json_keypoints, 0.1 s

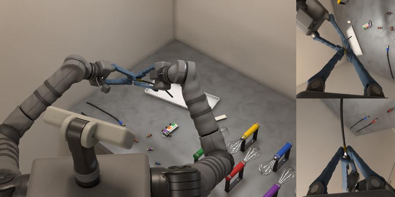R 658 -130 280, 53 65 -54, -77 9 -64, 10. L 647 -98 297, 37 -75 -55, -1 59 -81, 8. Camera -781 -170 1515, 73 0 -68, -3 -100 -4
{"right": {"points": [594.5, -207.8, 344.9, 669.4, -131.0, 289.1, 646.4, -128.3, 270.0]}, "left": {"points": [602.5, -7.7, 363.3, 646.8, -89.3, 286.1, 647.2, -105.7, 308.6]}}

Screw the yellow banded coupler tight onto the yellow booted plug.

{"right": {"points": [594.3, -207.5, 344.5, 665.5, -130.4, 285.5, 650.2, -128.6, 272.8]}, "left": {"points": [602.8, -7.1, 363.7, 653.0, -91.0, 293.5, 641.0, -103.9, 303.1]}}
